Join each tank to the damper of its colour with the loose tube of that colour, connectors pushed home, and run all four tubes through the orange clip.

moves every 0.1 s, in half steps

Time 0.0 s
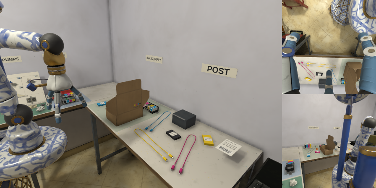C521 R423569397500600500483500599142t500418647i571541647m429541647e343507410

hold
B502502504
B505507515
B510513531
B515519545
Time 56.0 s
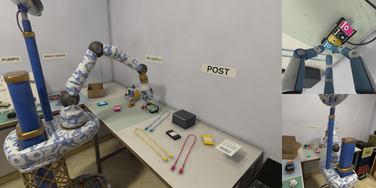C521 R515617537517597519564474572021t500479647i515509646m485509647e435521501

B501455501
B501461501
B501472501
B500486500
hold
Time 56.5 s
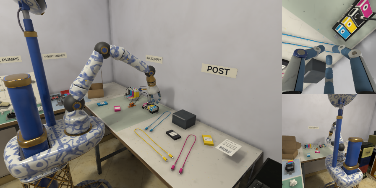C521 R526617523516597520564474573021t500479647i515509646m485509647e446521487

hold
hold
hold
hold
hold
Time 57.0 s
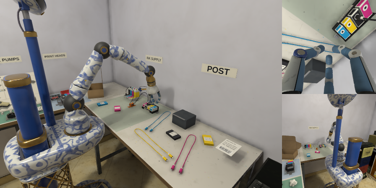C521 R525617524517597520564474573021t500479647i515509646m485509647e446521487

R493510477
R489522453499500502500
R486526441489498507500
R484530439478496516500
R488528447469496524500
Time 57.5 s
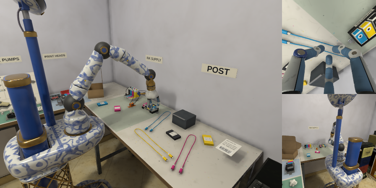C521 R521624510509599510564487576021t500479647i515509646m485509647e447521486

R492522458462494529500
R494518465455494531500
R493518469455494531500
R493518469455494531500
R493520469455494531500
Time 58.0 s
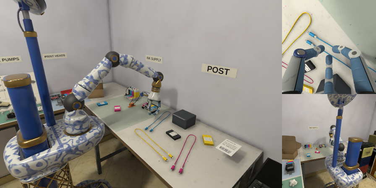C521 R518628500480594471556535575021t500479647i515509646m485509647e458535497

R492522468455494531500
R492524468458494531500
R492526468463494527500
R491530470469494524500
R490534474482496514500
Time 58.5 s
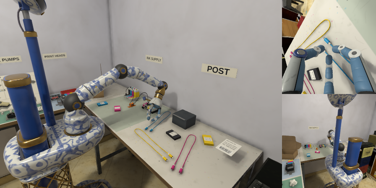C521 R516635491462572442539570560021t500479647i515509646m485509647e468555505

R492536481492500504500
R494522488
R498508496500500500500
hold
hold
R490506487
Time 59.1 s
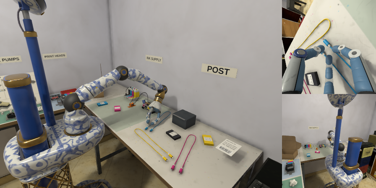C521 R515639489461571441539571559021t500479647i515509646m485509647e469558506

R481512472501502498500
R479516471
R484518478500502500500
R493522489
R498520496
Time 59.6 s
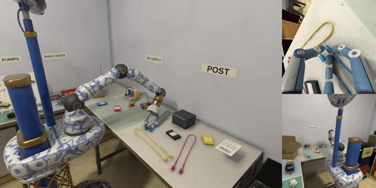C521 R510643483460571442540571558020t500479647i515508646m485508646e468555505

R500512500
Ri500504502m499504502
Ri500508503m499508503
Ri501512504m498512504
Ri490503501m510503501
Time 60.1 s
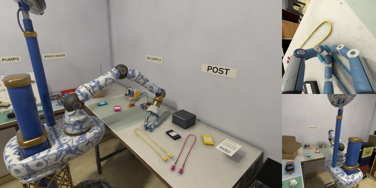C521 R510644483460571442540570558018t500479647i514506646m486506646e468556505

Ri478494488m522494488
hold
Ri486498491m514498491
Ri486501493m514501493
hold
Ri487501494m513501494
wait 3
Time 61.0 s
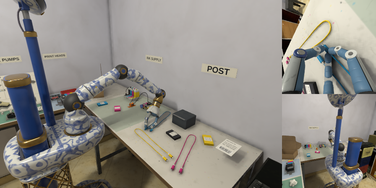C521 R510645483460571442540571558009t500479647i508502644m491502644e468556505

R501474508500504500500
R498450519500510500500
R486446540500522500500
R473456560500536500500
R468472564502548501500
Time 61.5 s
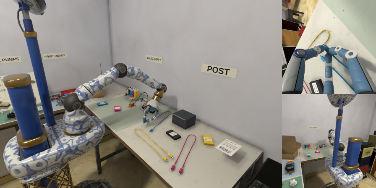C521 R507635492452571449549570551010t500479647i508503644m491504644e467553504

R470484558502556501500
R473490557500558503500e509514495
R474492563502558501500
R475494564501558498500
R476494563502558497500
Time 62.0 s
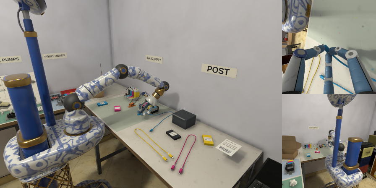C521 R500632509433572479569570521010t500479647i508503644m491504644e469554503

R478496564502558494500
R480496565502558491500
R480496568502558491500
R481498569502558491500
R484498569499558489500
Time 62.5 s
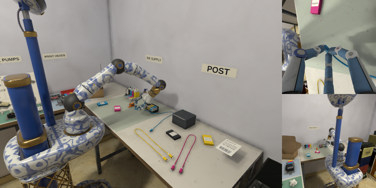C521 R495631528437576515575564483010t500479647i508503644m491504644e463545503

R485498567496558489500
R486498570496556489500e451460515
R486498573494556488500
R483500573493550489500
R480502571495544491500
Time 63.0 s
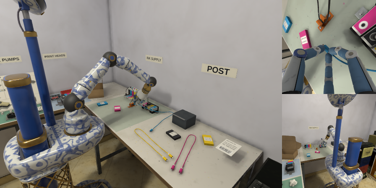C521 R491631548459583537562555444010t500479647i508503644m492504644e451535506

R481504564495534493500
R482504549498522496500
R489502527500512497500
hold
hold
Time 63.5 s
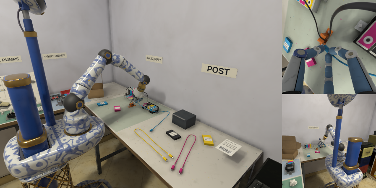C521 R488632559469586542552552432010t500479647i508503644m492504644e444533509

hold
R489506514505500504500
R477512530509504507500
R471514541513506510500
R467510545514506511500
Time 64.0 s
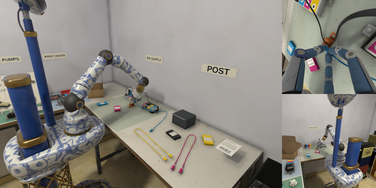C521 R484634565466582547548558434010t500479647i508503644m492504644e445534510

R465506549516506512500
R465504549516506512500e500510510
R467508545517508511500
R471516541515506510500
R480528525509504507500
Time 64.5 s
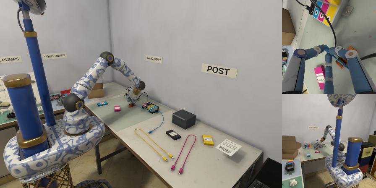C521 R475636578462570560538571440010t500479647i508503644m492504644e446537512

R491538511505502504500
R498536503
R500528500500498500500
R497516498500484500500
R494506495500470500500
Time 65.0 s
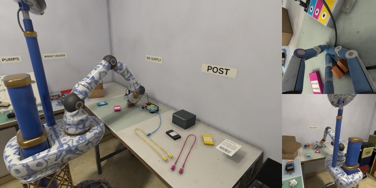C521 R474644579458569560539573443010t500479647i508503644m492504644e449543515

R492500494500464500500
R492500491500464500500
R493500492500464500500
R495500491500462500500
R495500491500462500500
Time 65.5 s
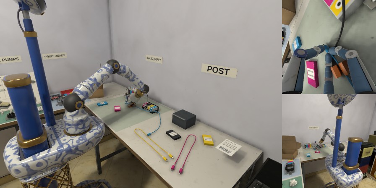C521 R472644577441569542556573460010t500479647i508504644m492504644e453551518

R495500491499466502500
R497500495499480502500
R500500497500492500500
hold
hold
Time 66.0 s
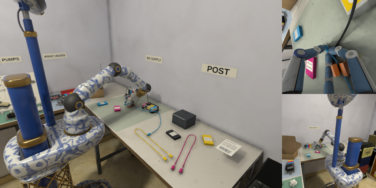C521 R471644575434569531562573469010t500479647i508503644m492504644e455555519

hold
hold
hold
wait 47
R486494512500508500500e485488506
R473488525500518500500e472472506
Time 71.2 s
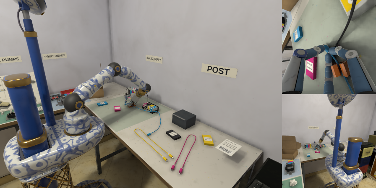C521 R469643577436569534560573467010t500479647i508504644m491504644e452552520

R462486536500526500500
R456488544502532501500
R456488550500534500500
R457490552500534500500
R455492554500534500500
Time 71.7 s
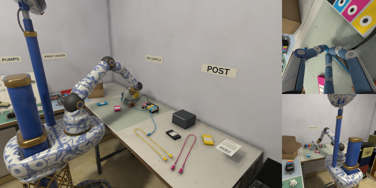C521 R459641589447568550549573452010t500479647i508504644m492504644e444544520

R457492555500532500500
R454492563501522498500
R448492573e460504522
R445492577e462516529
R446492579500502500500e467520530
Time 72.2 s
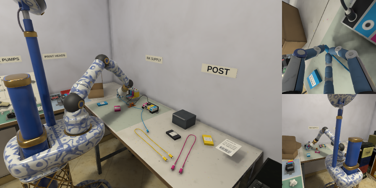C521 R446639607456569558541573445010t500479647i508504644m492504644e434543524

R453488580e471522528
R467484581502504501500
R497478576503510500500
R521474567501514498500
R530474556500512500500
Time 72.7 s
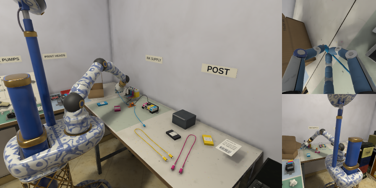C521 R442634628460569560537573442010t500479647i508504644m492504644e429550531

R527480544502510501500
R517488524503506500500
hold
hold
hold
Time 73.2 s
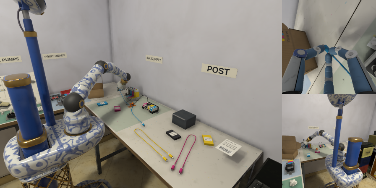C521 R446631634462568562535573441010t500479647i508504644m492504644e430554533

R503488487493496492500
R504478475486490482500
R505478474479484471500
R508482476476480463500
R511486476472476458500
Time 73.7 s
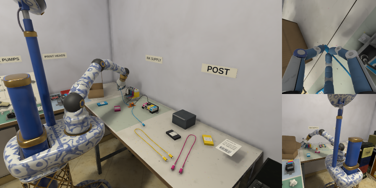C521 R447628629471582548554556437010t500479647i508504644m492504644e424550533

R511486476472474455500
R510490477473472453500
R507492478476470453500
R507492478479468456500
R509492479482466455500
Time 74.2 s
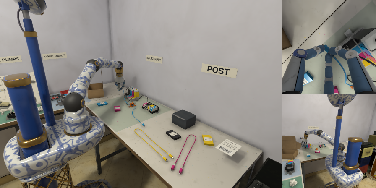C521 R450625622499597523584514448010t500479647i508504644m492504644e414552536

R509490479483464454500
R508488481484464455500e438494498
R508486483488462457500
R508484486490460457500
R511480489490458457500
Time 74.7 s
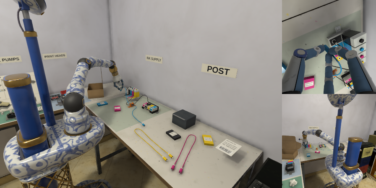C521 R454622617531594517594472481010t500479647i508504644m492504644e399549534

R513482490491458460500
R517492491494458462500
R523502490494454462500
R521514489496454464500
R520524490496454466500
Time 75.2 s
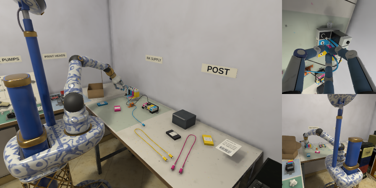C521 R459621615553580529578441520010t500479647i508504644m492504644e388543529

R517526491495458471500
R519526492497462475500
R528522494498474483500
R532516495499488492500
R522510497500496497500
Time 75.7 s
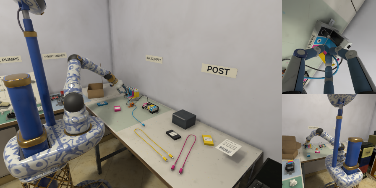C521 R466626613557570543556429542010t500479647i508504644m492504644e388543529

hold
hold
hold
R503510500
R506522499503500500500
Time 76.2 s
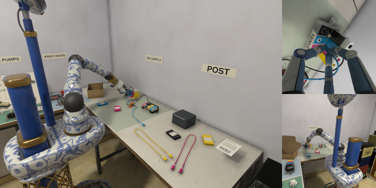C521 R467628613557570543556428542010t500479647i508504644m492504644e389544530

R504524501
R503520500501500498500
R500516500
R498512499
R498510499
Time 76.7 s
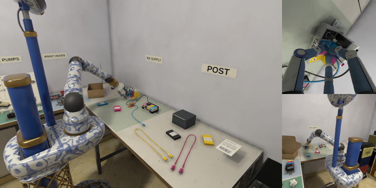C521 R468633613558569544555428541010t500479647i508504644m492504644e388547531

R498510499499500502500
R500508500490500513500
R503504500482500524500
R504502501477500530500
R502500501477500530500
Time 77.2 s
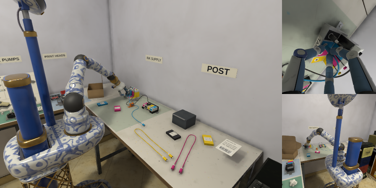C521 R467633613548580536564440548012t500479647i508507645m491507645e400543530

R502502501477498530500
R503502500475498532500
R503504500475500532500
R502504501477500530500
R500506500484500520500
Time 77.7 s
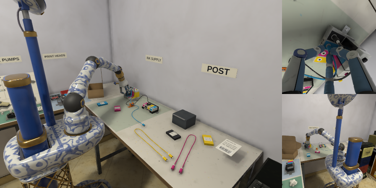C521 R467633613524595518576470557013t500479647i509507645m491507645e417547532

hold
hold
hold
R500510500
R499512502
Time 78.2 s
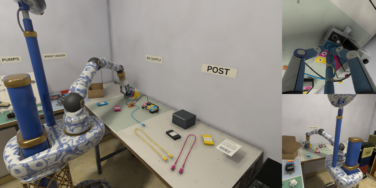C521 R467633613521596516577473558013t500479647i509507645m491507645e419549533

R499518502
R499522502
hold
R500520500
hold
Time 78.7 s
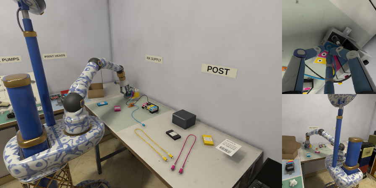C521 R467633613521596517577473558013t500479647i508507644m490507645e419549533

hold
R498522499
R497524500
R499528502
R499532502
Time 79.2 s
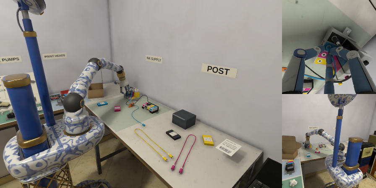C521 R467634613522596517577472558013t500479647i508507644m490507644e419549533

hold
hold
hold
R497508500
R497496500
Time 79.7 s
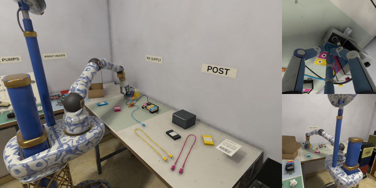C521 R467634613521596516577473558013t500479647i508507644m490507645e419550533

R497494500
hold
Rm514496493
hold
Ri505503500m495503500
Ri510506499m490506499
hold
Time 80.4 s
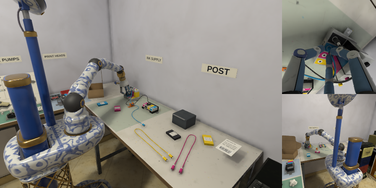C521 R467634613521597515577474558016t500479647i509508643m486509645e420550533

Ri511506500m493504499
R502498501i505502503m500500501
Ri503500504m503497502
Ri501499504m504497502
hold
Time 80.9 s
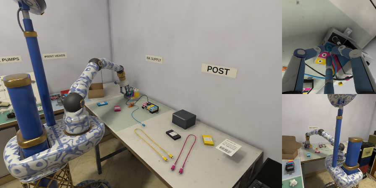C521 R467634613521597516577474558022t500479647i513509645m483510646e420550533

hold
hold
R481484485
R464464472
R462438460500506503500
